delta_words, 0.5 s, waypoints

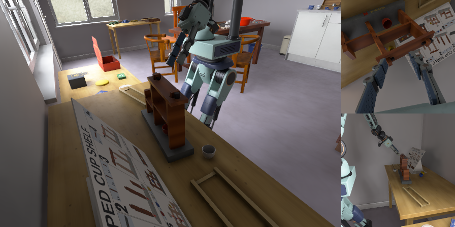R 10 182 626, -44 69 -57, 50 -34 -80, 55. Base. Camera 459, -3 54 84, 100 5 0

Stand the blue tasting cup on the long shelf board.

R left 128 up 2 away 12 tipaway 9 ccw 19 tipleft 10 B500500500
